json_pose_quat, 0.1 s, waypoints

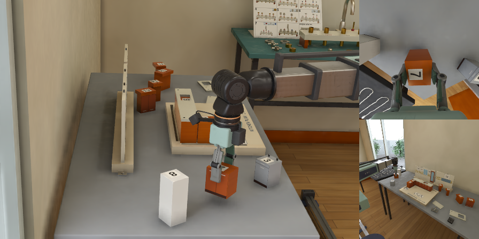R 671 246 59, 0 0 -100, -62 -79 0, 49. Camera 896 1551 717, -8 -93 -37, -100 6 5
{"arm": {"position": [0.671, 0.246, 0.059], "rotation": [0.000, -0.945, 0.328, -0.001], "gripper": 0.049}}

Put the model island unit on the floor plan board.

{"arm": {"position": [0.664, 0.212, 0.082], "rotation": [0.000, -0.935, 0.356, -0.001], "gripper": 0.040}}
